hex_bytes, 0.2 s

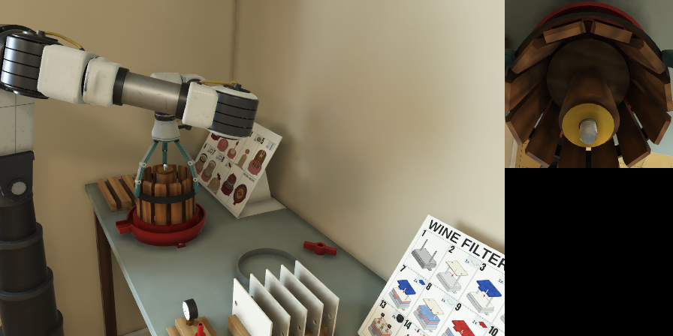R -224 530 1160, 0 100 0, 25 0 -97, 175, tips 0 -96 199, 81 47 199, -85 49 198. Base. Camera 674, 2 37 93, 100 -6 0

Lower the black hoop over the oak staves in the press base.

80A8018C58008008001138068F38026D27537D39317497DA800800800
